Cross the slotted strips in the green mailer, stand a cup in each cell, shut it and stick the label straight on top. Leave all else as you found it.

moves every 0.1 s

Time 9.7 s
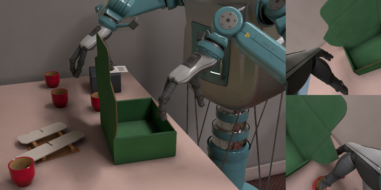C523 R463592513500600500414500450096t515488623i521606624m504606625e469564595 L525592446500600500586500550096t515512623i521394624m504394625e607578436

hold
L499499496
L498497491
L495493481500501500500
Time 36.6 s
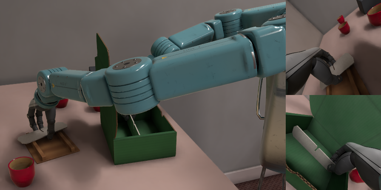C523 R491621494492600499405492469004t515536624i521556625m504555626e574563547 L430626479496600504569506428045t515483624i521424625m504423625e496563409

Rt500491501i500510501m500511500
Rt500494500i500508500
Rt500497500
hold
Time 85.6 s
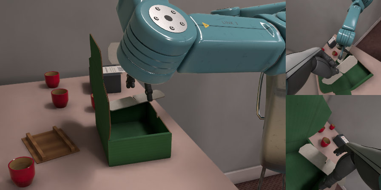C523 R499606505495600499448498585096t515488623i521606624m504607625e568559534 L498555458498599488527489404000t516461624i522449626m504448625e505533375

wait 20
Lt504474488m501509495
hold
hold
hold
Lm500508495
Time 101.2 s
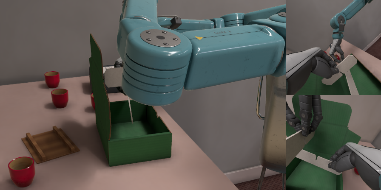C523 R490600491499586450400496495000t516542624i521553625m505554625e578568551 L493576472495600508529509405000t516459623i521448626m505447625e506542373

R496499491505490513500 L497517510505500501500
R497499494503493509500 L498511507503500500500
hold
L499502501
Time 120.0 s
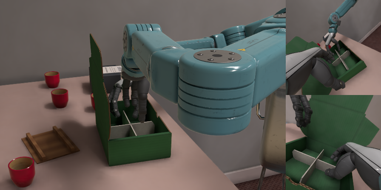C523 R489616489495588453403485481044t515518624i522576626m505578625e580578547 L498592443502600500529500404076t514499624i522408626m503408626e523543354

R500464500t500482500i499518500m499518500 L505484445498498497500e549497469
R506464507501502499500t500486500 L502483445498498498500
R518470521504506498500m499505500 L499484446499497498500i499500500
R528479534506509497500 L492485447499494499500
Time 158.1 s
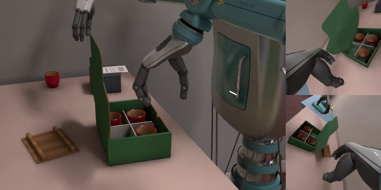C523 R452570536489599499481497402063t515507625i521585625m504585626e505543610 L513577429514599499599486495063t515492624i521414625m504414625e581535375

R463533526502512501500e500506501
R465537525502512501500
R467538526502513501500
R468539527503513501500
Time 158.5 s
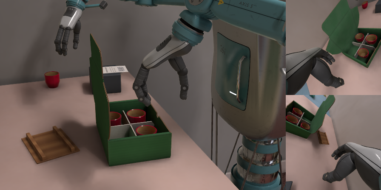C523 R437585547489599504464500407063t515507625i521585625m504585626e505547610 L513577429514599499599486495063t515492624i521414625m504414625e581535375

R469537528503514502500
R470535531502514502500
R470531535502514502500
R470526539502515503500
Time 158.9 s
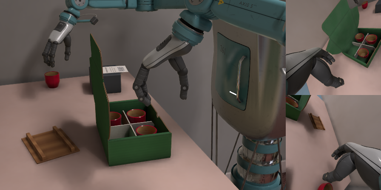C523 R424599561489599509445502416063t515507625i521585625m504585626e505552609 L513577429514599499599486495063t515492624i521414625m504414625e581535375

R471521542503515504500
R474514540502513503500e498501496
R479508535502510503500
R484503526501508503500
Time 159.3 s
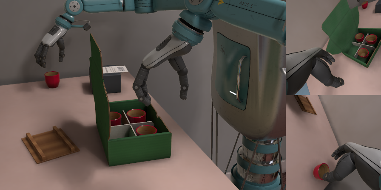C523 R414605577487598514432501427063t515507625i521585625m504585626e504553607 L513577429514599499599486495063t515492624i521414625m504414625e581535375

R491502516501505502500
R495501508
hold
hold
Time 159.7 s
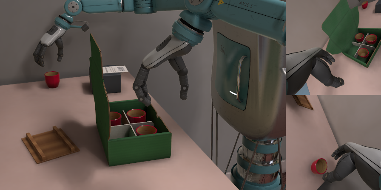C523 R412605581486598515429501429063t515507625i521585625m504585626e504554606 L513577429514599499599486495063t515492624i521414625m504414625e581535375

hold
hold
R500503500t500497500i500503500m500503500
R500508500t500494500i500507500m500507500
R500515500
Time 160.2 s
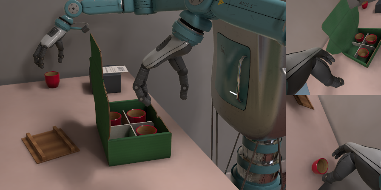C523 R412607581486598515429501429068t515505625i521588626m504588626e504554606 L513577429514599499599486495063t515492624i521414625m504414625e581535375

R500521500
R500525500
R500525500
R500520500
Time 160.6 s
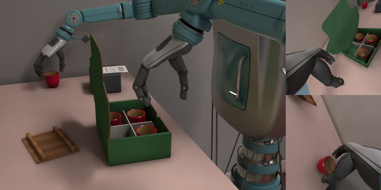C523 R412617581486598515429501429075t515502625i521592625m504592626e503559604 L513577429514599499599486495063t515492624i521414625m504414625e581535375

R501515500
R500508500
R500504501
hold
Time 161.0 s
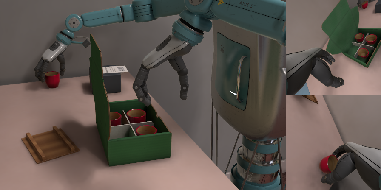C523 R412621581486598515430501429075t515502625i521592625m504592626e503561603 L513577429514599499599486495063t515492624i521414625m504414625e581535375

R500501500
hold
R500500500
hold
Rt500504500i500495500m500495500
hold
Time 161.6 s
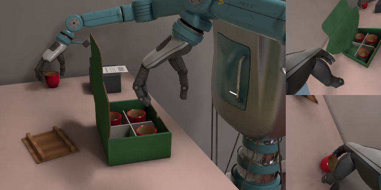C523 R412621581486598515429501429074t515502625i521591625m504591626e503561603 L513577429514599499599486495063t515492624i521414625m504414625e581535375

Ri500495500
Rt500504500i500495500m500495500
Ri500495500m500495500
Rt500504500i500495500m500495500
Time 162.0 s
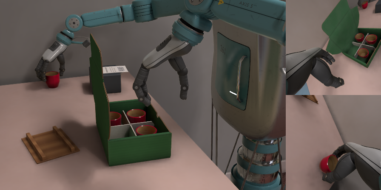C523 R412621581486598515429501429062t515507625i521584625m504585626e503561603 L513577429514599499599486495063t515492624i521414625m504414625e581535375

Rt500504500i500495500m500495500
Ri500495500m500495500
Rt500504500i500495500m500494500
Rt500499500i500499500m500494500
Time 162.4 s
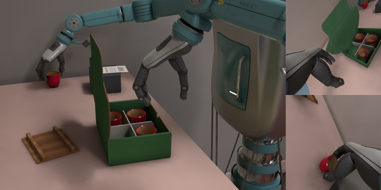C523 R412621581486598515429501429054t515510625i521579626m504578626e503561603 L513577429514599499599486495063t515492624i521414625m504414625e581535375

Rm500494500
Rt500503500i500498500m500499500
Rt500510499i500495499m500499499
Rt501515499i499492499m500498499
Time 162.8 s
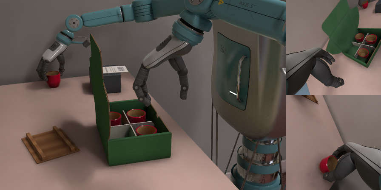C523 R412621581486598515429501429052t515510625i521578625m504576626e503561603 L513577429514599499599486495063t515492624i521414625m504414625e581535375

R500498500t501514499i499492499m500496499
R500495500t501515499i499490499m500494499
R501488497
R504481492500499500500
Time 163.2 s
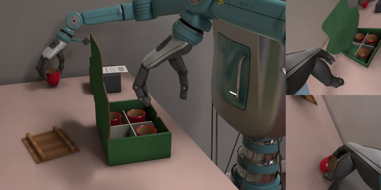C523 R413617580486598515430501429050t515511625i521577625m504576626e504560604 L513577429514599499599486495063t515492624i521414625m504414625e581535375

R509474483500497500500
R515469473500495500500e504484512
R520467466500493499500e505483511
R524466464500492499500e504486509
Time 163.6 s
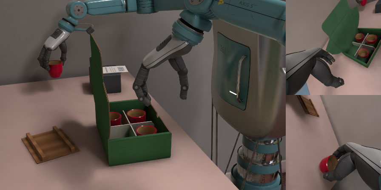C523 R419604568485598514435501424050t515511625i521577625m504576626e505554609 L513577429514599499599486495063t515492624i521414625m504414625e581535375

R527465464500491500500e503486508
R529464466500490500500
R531464468500489499500
R532464471499489499500
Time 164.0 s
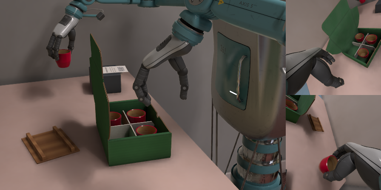C523 R430591556483598513446501416050t515511625i521577625m504576626e507549612 L513577429514599499599486495063t515492624i521414625m504414625e581535375

R534464473499488500500
R537465475500487500500
R539467475500487499500
R541470474500486499500
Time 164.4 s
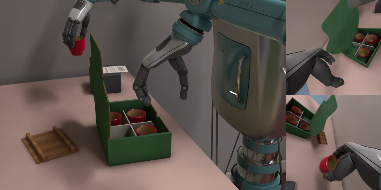C523 R447575543481598509464501407050t515511625i521577625m504576626e509544614 L513577429514599499599486495063t515492624i521414625m504414625e581535375

R541475472500485499500
R542481469500484499500e496491495
R540490464499484499500e493493491
R537498459499485499500t500515498
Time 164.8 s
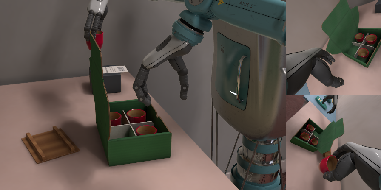C523 R464569529479598504485501401050t515511625i521577625m504576626e507541613 L513577429514599499599486495063t515492624i521414625m504414625e581535375

R532506455500487500500
R528512452500488500500
R523518451500489499500
R519521451499490499500e482506466
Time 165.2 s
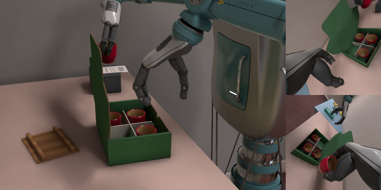C523 R476574509480598501502502400050t515511624i521577625m504576626e500543602 L513577429514599499599486495063t515492624i521414625m504414625e581535375

R516522451499492500500
R514523450500493500500
R512524450500493500500
R510525450499493500500
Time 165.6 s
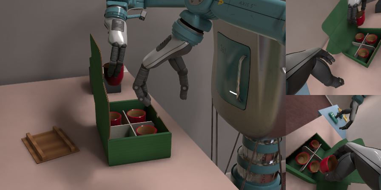C523 R481584488480598499513501401050t515511624i521577625m504576626e493546585 L513577429514599499599486495063t515492624i521414625m504414625e581535375

R509525451499494500500
R508525451499495501500e495510455
R507524454500495501500
R505521460500496500500
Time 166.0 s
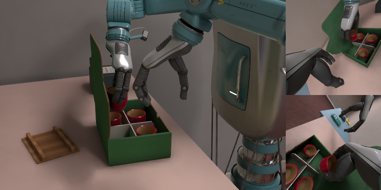C523 R484594468480598497521502402050t515511624i521577625m504576626e491551566 L513577429514599499599486495063t515492624i521414625m504414625e581535375

R504515471499497500500
R502510482
R501505491
R500502496
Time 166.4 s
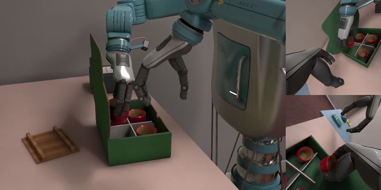C523 R485598461480598496523501403050t515511624i521577625m504576626e492554557 L513577429514599499599486495063t515492624i521414625m504414625e581535375

hold
hold
R500499500500499500500
hold
R500500500
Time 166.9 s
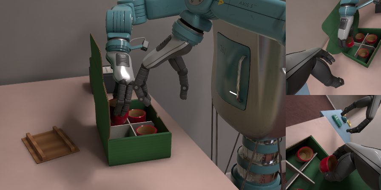C523 R485598461480598496524501403050t515511624i521577625m504576626e492554557 L513577429514599499599486495063t515492624i521414625m504414625e581535375

hold
R500503500
R500507500
R499514499
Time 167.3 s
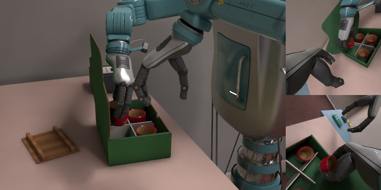C523 R485599461480598496523501403050t515511624i521577625m504576626e492555557 L513577429514599499599486495063t515492624i521414625m504414625e581535375

R499521499
R500528500
R500531500
R500529500
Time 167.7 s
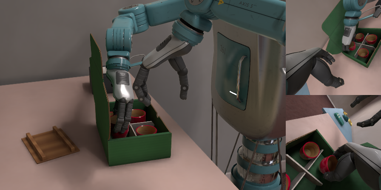C523 R485612460480598496524501403050t515511624i521577625m504576626e493561556 L513577429514599499599486495063t515492624i521414625m504414625e581535375

R500525500e503510499
R500519500
R500514500
R500509500
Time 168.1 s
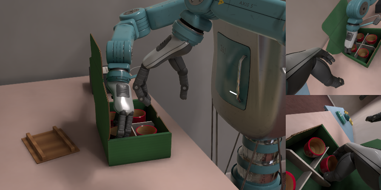C523 R485619460480598496523501403050t515511624i521577625m504576626e495565556 L513577429514599499599486495063t515492624i521414625m504414625e581535375

R500505500
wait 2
Rt500511499i500493499m500496499
Rt500504500i500498500m500498500
Rt500499500i500501500m500501500
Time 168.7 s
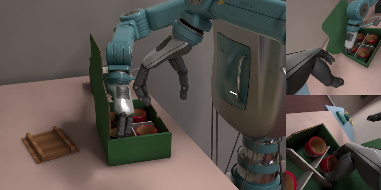C523 R485620460480598496523501403051t514511624i521577625m504576626e495565556 L513577429514599499599486495063t515492624i521414625m504414625e581535375

Rt500499500m500502500
Rt500499500i500502500m500502500
Rt500498500i500502500m500503500
Rt500495500i500507500m500507500
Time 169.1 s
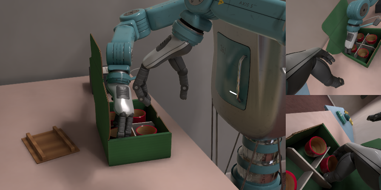C523 R485620460480598496523501403055t514509624i521579626m504578626e495565556 L513577429514599499599486495063t515492624i521414625m504414625e581535375

Rt501497500i500506500m500509499
Rt501500500i500504500m500508499
Rt501502500m500506499
hold
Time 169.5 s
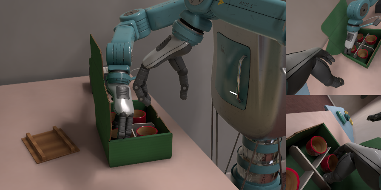C523 R485620461480598496523501403065t515506624i521585626m504587625e495565556 L513577429514599499599486495063t515492624i521414625m504414625e581535375

R500497500t500502500m501501500
R500493500
R500486500m500498500
R500479500m500497500
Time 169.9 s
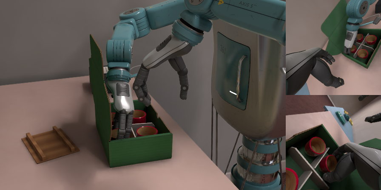C523 R485618460480598496523501403064t515508624i521585626m505589625e494564556 L513577429514599499599486495063t515492624i521414625m504414625e581535375

R501470501500501500500
R504464505501502501500m500498500
R513468518502505502500
R523475533504509502500e495479527
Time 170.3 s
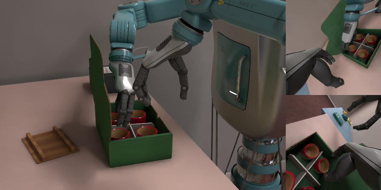C523 R487604464478598498520502402062t515508624i521585626m504586625e492557559 L513577429514599499599486495063t515492624i521414625m504414625e581535375

R527480543504513502500
R525481546504515502500
R521483548504517502500
R515483550503519501500
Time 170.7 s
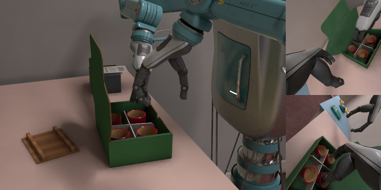C523 R497597480476597506503507400062t515509624i521585626m504585625e492550573 L513577429514599499599486495063t515492624i521414625m504414625e581535375

R506482552502521499500
R497482552501522498500
R485483550500524496500e512487544
R474484547499525495500
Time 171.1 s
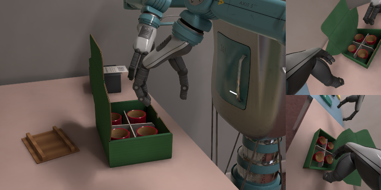C523 R497588504481597515468508406062t515509624i521585626m504585625e495546591 L513577429514599499599486495063t515492624i521414625m504414625e581535375

R465485543498525494500
R459486539496524494500
R455488536495524494500
R454490534495524494500
